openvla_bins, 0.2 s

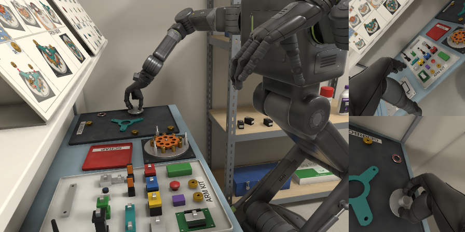R -182 -42 1223, 4 93 37, -89 -13 44, 34, tips 15 22 124, 24 71 125, 6 72 125, -10 40 66, -21 39 60. L 177 -69 500, 5 92 38, 100 -3 -4, 96, tips 15 12 123, 21 -106 124, 4 -106 125, -13 -107 122, -28 -104 102. Base. Camera 1185, -4 -93 -38

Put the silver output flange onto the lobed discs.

128 128 128 128 128 128 58 128 135 128 128 122 128 128 122 128 128 128 128 128 128 128 128 128 128 128 128 128 255 128 128 128 128 128 128 128 128 128 128 128 128 128 128 128 128 128 128
